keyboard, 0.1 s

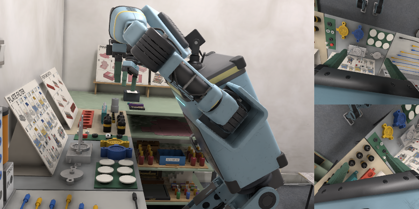R -124 250 1608, -3 94 -33, -32 -33 -89, 110. L -134 148 1161, 0 100 0, 15 0 -99, 110. Base. Camera 484, 2 20 98, 100 -9 0

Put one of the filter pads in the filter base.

R> a4 f7 s9 k1 q2
